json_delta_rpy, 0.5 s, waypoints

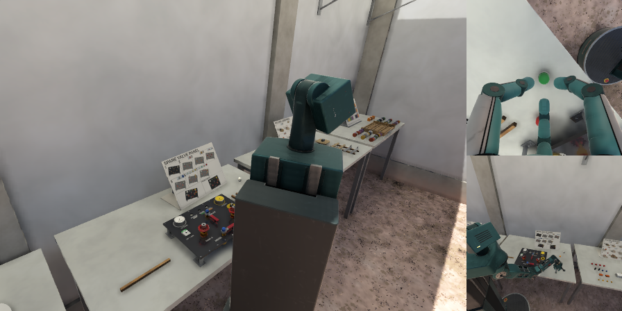R 621 136 67, 0 1 -100, -99 12 0, 36, tips 0 -27 153, 23 13 153, -23 13 152. Base. Camera -569 -42 899, 85 32 -42, 36 -93 4

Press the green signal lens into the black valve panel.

{"arm": {"position": {"x": -0.3, "y": 0.9, "z": -19.2}, "thumb": {"thumb_x": 0.0, "thumb_y": -0.3, "thumb_z": -0.4}, "index": {"index_x": 0.7, "index_y": 0.4, "index_z": 0.5}, "middle": {"middle_x": -0.1, "middle_y": 0.6, "middle_z": 0.1}}, "base": {"forward": -0.1, "left": 0.0, "turn_left": 0.0}}
